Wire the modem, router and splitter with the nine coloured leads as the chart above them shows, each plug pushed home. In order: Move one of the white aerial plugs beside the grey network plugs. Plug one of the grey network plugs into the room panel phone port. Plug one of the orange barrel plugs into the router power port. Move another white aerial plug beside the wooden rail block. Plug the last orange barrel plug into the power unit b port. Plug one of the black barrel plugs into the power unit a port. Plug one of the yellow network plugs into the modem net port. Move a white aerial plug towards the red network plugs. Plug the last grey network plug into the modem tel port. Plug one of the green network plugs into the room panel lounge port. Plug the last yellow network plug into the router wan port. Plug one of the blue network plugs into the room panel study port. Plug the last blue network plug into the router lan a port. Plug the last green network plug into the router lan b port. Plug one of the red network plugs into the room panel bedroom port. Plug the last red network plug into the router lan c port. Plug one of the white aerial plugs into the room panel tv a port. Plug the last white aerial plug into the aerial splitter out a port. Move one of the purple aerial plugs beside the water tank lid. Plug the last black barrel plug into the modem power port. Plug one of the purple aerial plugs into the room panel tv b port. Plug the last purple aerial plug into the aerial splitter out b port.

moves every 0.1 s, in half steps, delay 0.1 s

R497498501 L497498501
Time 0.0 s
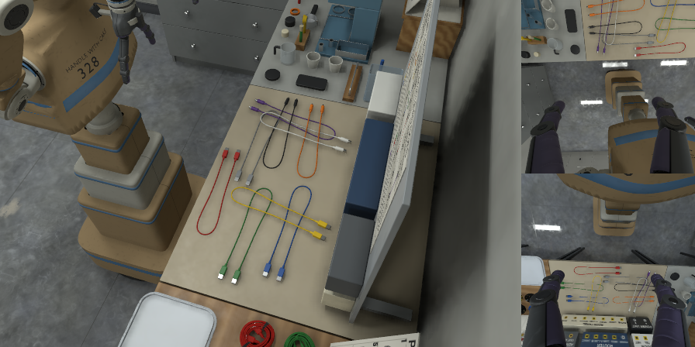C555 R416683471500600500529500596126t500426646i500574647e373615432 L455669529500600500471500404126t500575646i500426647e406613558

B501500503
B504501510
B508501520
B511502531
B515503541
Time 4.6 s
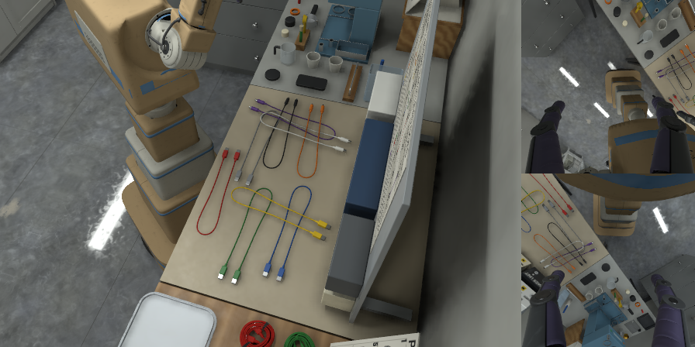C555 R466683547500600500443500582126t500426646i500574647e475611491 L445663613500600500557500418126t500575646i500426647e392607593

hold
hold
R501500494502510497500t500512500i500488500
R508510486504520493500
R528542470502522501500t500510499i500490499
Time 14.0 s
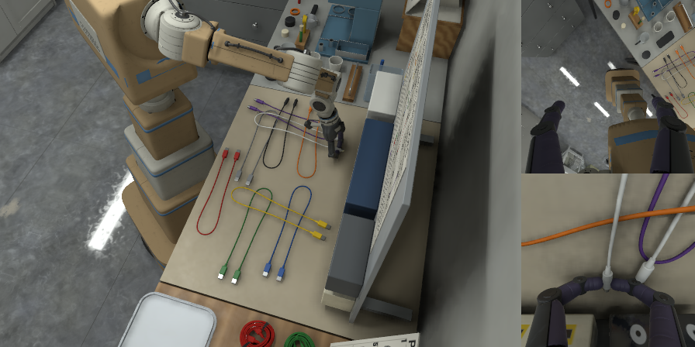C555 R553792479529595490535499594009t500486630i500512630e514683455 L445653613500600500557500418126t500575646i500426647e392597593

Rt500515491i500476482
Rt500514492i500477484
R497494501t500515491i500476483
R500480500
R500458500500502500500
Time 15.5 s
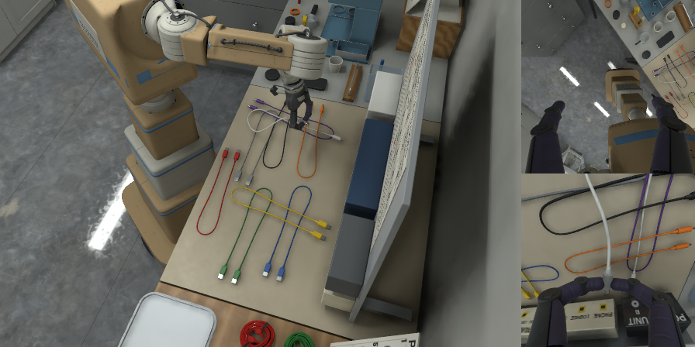C555 R521765486523596487552499585006t500488629i500510629e516667454 L445653613500600500557500418126t500575646i500426647e392597592

R392500504507508516500e504496528
R394510494507510516500e504510516
R401520475508512514500e498528492
R412528456509514512500t500514491i500476481e488544458
R428536437506518509500t500512493i500479484
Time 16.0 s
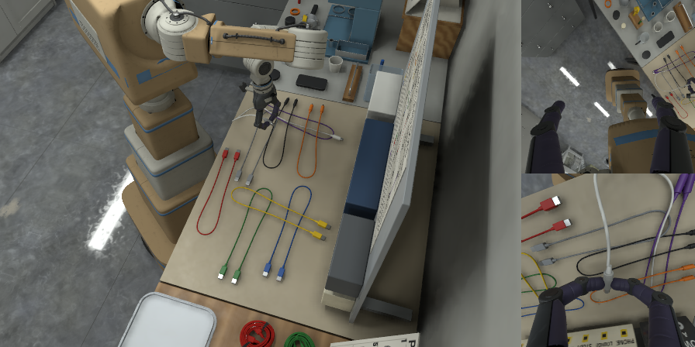C555 R494766485511599492559500581006t500488630i500511630e517669458 L445653613500600500557500418126t500575646i500426647e392597592

R444538423504520505500t500508496i500483489
R451534416502520501500t500506497i500486490e459538398
R455530412497522498500t500507496i500485489e453532401
R458524407491524495500t500508496e452522414
R463520407489526491500t500507497i500486491e453510427
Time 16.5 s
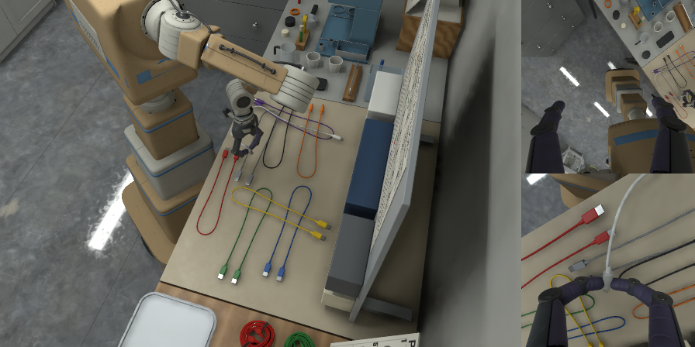C555 R479776465506600493573500569006t500487630i500510630e508681436 L445653613500600500557500418126t500575646i500426647e392597592

R466520409487526490500e451506430
R470522411487528490500t500508496i500485490
R473534413486530492500t500510494i500482487
R480542425486528492500t500512493i500480485
R489538449491520495500t500514492i500478483
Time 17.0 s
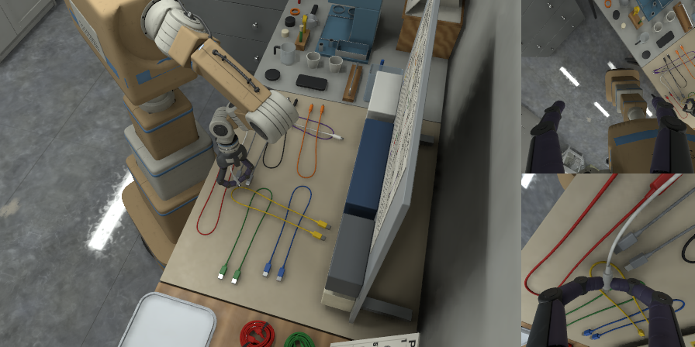C555 R471784440511597478588501547006t500487630i500510630e496682419 L445653613500600500557500418126t500575646i500426647e392597592

R493528470495514497500t500515491i500476481e489508491
R497512486t500517489i500474478
Rt500512493i500480486
Rt500503498i500493496
R496498502t500498500i500501500
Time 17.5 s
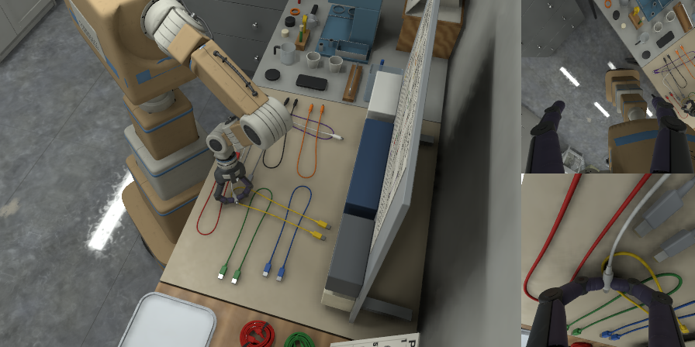C555 R469791431511595472593500537006t500487630i500510630e493684417 L445653613500600500557500418126t500575646i500426647e392597593

Rt500496500i500503500
Rt500495500i500506500
Rt500491500i500511500
Rt500494500
Rt500497500i500505501
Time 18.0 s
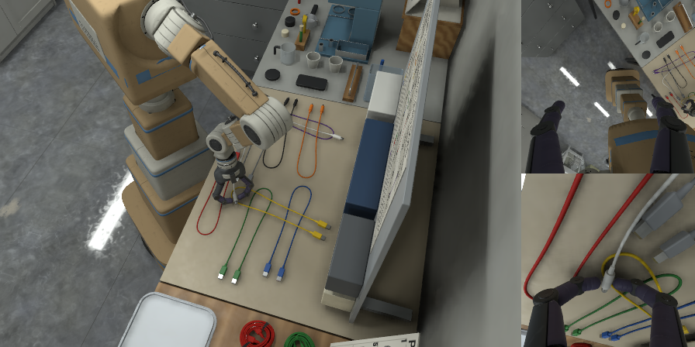C555 R469791431511596472593500537019t500480630i500516630e493684417 L445653613500600500557500418126t500575646i500426647e392597593

hold
Rt500501500
R497494501
R497484501
R498472499
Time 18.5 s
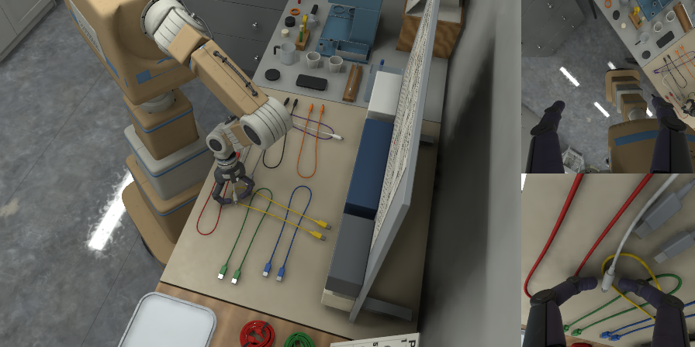C555 R469790431511596472593500537027t500478630i500521631e493684417 L445653613500600500557500418126t500575646i500426647e392597593

R498462499
R498460499
R498474499
hold
R497496501
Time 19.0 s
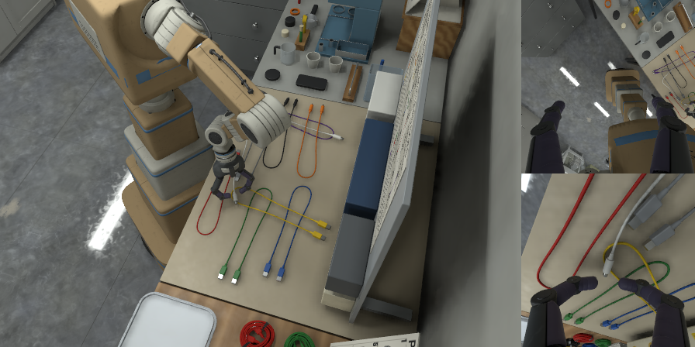C555 R469783431511596473593500537026t500478630i500521631e492679414 L445653613500600500557500418126t500575646i500426647e392597593

hold
hold
hold
hold
R497498498
R497500498
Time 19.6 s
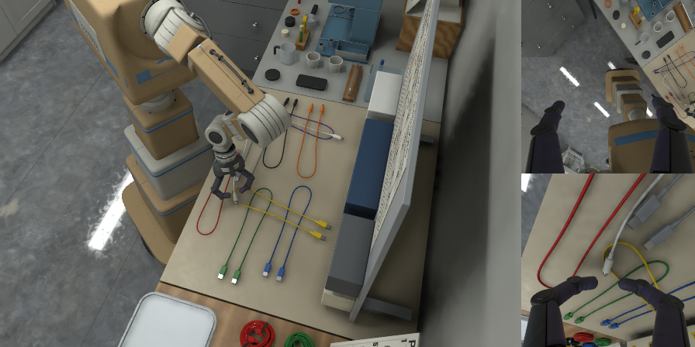C555 R469783431511596472593500537026t500478630i500521631e492679414 L445653613500600500557500418126t500575646i500426647e392597593

hold
hold
R497496501500502500500
R486488501498504499500
R471480501
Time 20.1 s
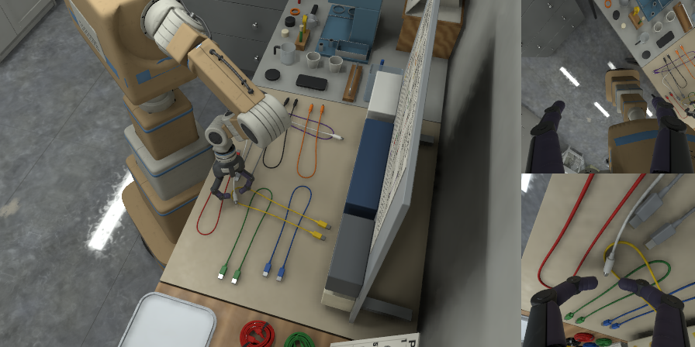C555 R469782431510595472593500536026t500478630i500521631e492679414 L445653613500600500557500418126t500575646i500426647e392597593

R447478498497492498500e509536524
R430482500495480497500e505568531
R425488504498474496500e486568519
R436498517493478496500e466554498
R449504530488482493500e457556497
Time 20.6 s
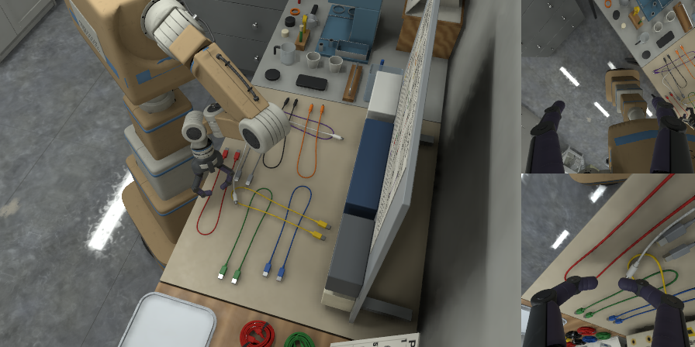C555 R454779432516595472587499548026t500478630i500521631e492691419 L445653613500600500557500418126t500575646i500426647e392597593

R461506537486484492500
R496512553486500492500
R544516567486522492500
R575504553495540497500
R590488529504550500500
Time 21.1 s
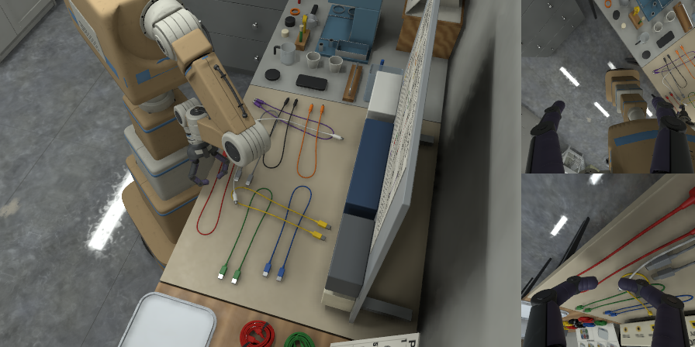C555 R454782445520589458590501545026t500478630i500521631e481705420 L445653613500600500557500418126t500575646i500426647e393597593

R598478513513554498500
R596480504515554498500
R576498502512548496500
R550520502508536495500e478530510
R528522501500522496500e473528507
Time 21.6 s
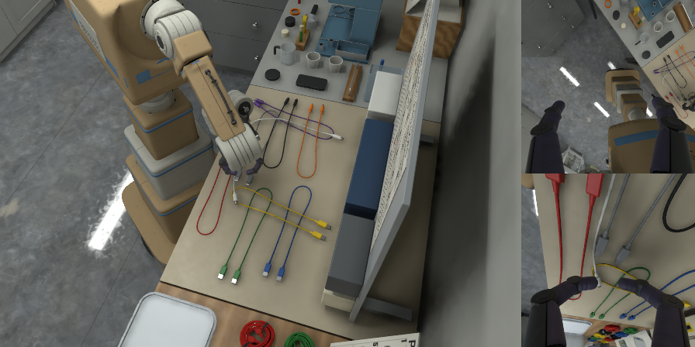C555 R475780448498593463600502499026t500478630i500521631e477705417 L445653613500600500557500418126t500575646i500426647e393597593

R510512499498510496500e480516502
R504504500
hold
hold
R500496500501500498500
